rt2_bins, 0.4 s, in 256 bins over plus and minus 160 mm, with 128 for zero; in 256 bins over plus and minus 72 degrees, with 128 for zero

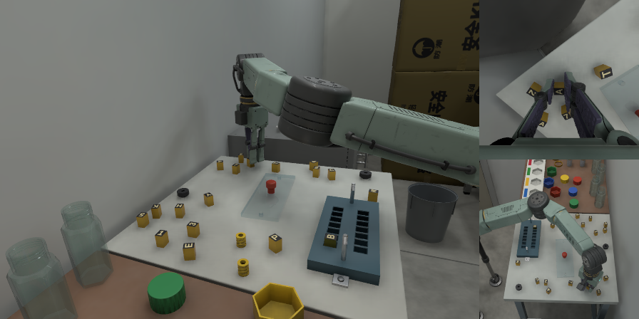R 825 -48 32, 0 0 -100, -95 31 0, 18. Base. Camera 319 585 332, 62 -70 -36, -76 -65 -5

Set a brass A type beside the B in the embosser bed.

0 123 132 136 128 128 129 224 128 128 128
